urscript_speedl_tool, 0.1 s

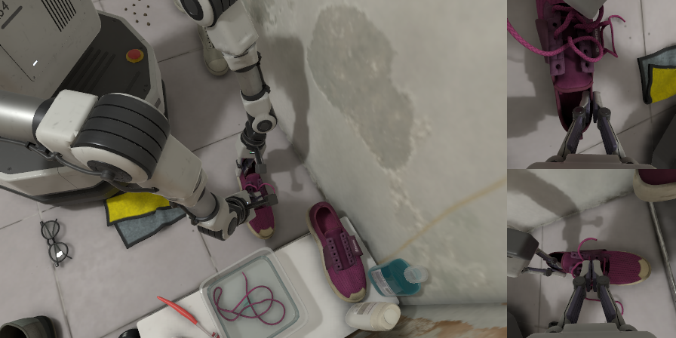R 52 828 278, 43 76 49, 37 35 -86, 2. L 11 883 382, -21 93 -29, -95 -27 -16, 3. Camera 947, 5 91 40, 100 -5 0

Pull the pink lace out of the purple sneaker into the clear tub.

speedl(in_tool([-0.027, -0.003, -0.029, 0.00, 0.00, 0.00]), a=5) # right
rq_move(253) # right
speedl(in_tool([0.000, 0.000, 0.000, 0.00, 0.00, 0.00]), a=5) # left
rq_move(254) # left
